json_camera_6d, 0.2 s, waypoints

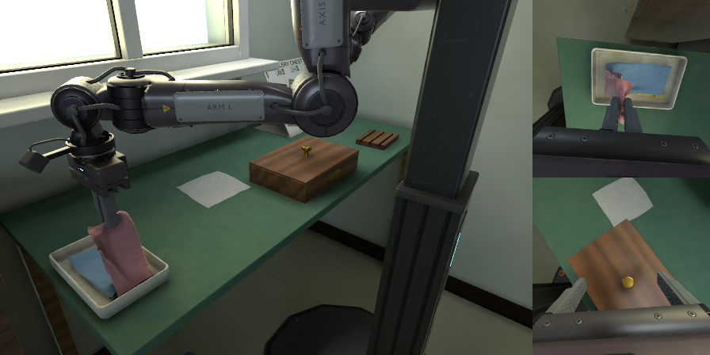R 124 -167 994, -44 86 27, -32 -43 85, 110. L -278 73 615, -1 89 46, -76 -30 57, 8. Base. Camera 482, 0 -89 -45
{"right": {"position": [0.124, -0.167, 0.994], "rotation": [-0.839, -0.287, -0.462, -0.319, -0.427, 0.846], "gripper": 0.110}, "left": {"position": [-0.278, 0.073, 0.615], "rotation": [-0.644, 0.345, -0.683, -0.765, -0.303, 0.569], "gripper": 0.008}, "base": [0.000, 0.000, 0.000]}

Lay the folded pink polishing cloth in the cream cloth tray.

{"right": {"position": [0.124, -0.167, 0.994], "rotation": [-0.839, -0.286, -0.462, -0.319, -0.428, 0.846], "gripper": 0.110}, "left": {"position": [-0.290, 0.077, 0.629], "rotation": [-0.645, 0.346, -0.682, -0.764, -0.316, 0.562], "gripper": 0.007}, "base": [0.000, 0.000, 0.000]}
